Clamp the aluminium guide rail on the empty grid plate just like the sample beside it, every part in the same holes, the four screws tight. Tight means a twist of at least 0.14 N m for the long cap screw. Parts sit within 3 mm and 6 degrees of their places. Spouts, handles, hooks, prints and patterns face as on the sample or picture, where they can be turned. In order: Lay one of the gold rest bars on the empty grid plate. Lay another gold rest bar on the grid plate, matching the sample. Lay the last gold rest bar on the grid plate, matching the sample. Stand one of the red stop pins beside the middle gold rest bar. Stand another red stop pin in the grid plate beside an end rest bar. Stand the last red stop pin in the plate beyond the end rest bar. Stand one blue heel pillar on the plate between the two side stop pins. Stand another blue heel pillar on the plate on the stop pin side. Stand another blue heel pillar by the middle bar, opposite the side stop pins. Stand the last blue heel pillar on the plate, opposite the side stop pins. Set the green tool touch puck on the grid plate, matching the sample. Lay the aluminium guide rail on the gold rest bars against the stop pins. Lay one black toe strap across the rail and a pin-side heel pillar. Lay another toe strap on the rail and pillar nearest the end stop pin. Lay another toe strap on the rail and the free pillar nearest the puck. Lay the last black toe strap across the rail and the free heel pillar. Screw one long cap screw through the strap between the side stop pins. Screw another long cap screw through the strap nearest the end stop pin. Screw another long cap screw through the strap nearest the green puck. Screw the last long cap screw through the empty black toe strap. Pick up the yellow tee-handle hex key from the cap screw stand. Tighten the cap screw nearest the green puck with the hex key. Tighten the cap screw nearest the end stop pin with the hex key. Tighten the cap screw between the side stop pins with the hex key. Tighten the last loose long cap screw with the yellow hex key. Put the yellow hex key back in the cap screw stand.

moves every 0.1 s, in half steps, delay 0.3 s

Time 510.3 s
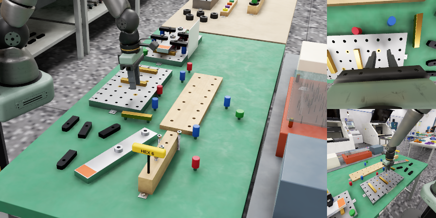C529 R483660572509600498475500403031e423534595

R508514422501496508500e540528467
R504522464500498504500
R501522494
R500516502
hold
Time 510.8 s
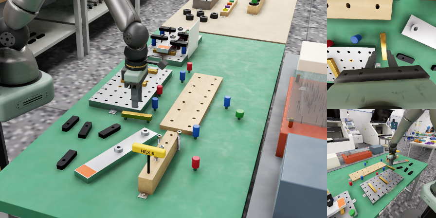C529 R486662546500600501479500402031e434541585

hold
R500500500
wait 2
R500514500
R500526500
R500530500
